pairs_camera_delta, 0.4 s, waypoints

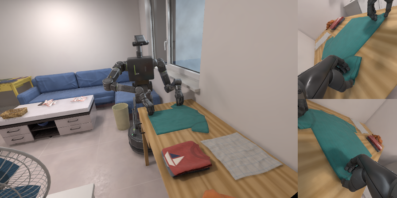R 14 126 1213, 8 92 38, 68 23 -70, 27, tips 15 25 124, 21 67 125, 4 67 125, -12 68 122, -28 71 109. L 284 49 1342, 7 92 39, 3 -39 92, 28, tips 15 -26 125, 21 -69 125, 4 -68 125, -12 -68 122, -28 -70 109. Base. Camera 1362, -7 -92 -39

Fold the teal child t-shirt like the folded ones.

R: position x=+3 y=+4 z=-1 rotation rx=+0.3 ry=-0.1 rz=+0.4 grip=-12 thumb thumb_x=+0 thumb_y=+6 thumb_z=+0 index index_x=+0 index_y=-8 index_z=+0 middle middle_x=+0 middle_y=-7 middle_z=+0 ring ring_x=+0 ring_y=-8 ring_z=+0 little little_x=+0 little_y=-8 little_z=+0 | L: position x=+0 y=+4 z=-2 rotation rx=+0.2 ry=-0.1 rz=+0.0 grip=-13 thumb thumb_x=+0 thumb_y=-7 thumb_z=+0 index index_x=+0 index_y=+7 index_z=+0 middle middle_x=+0 middle_y=+8 middle_z=+0 ring ring_x=+0 ring_y=+8 ring_z=+0 little little_x=+0 little_y=+8 little_z=+0 | base forward=+0 left=+0 turn_left=+0.0
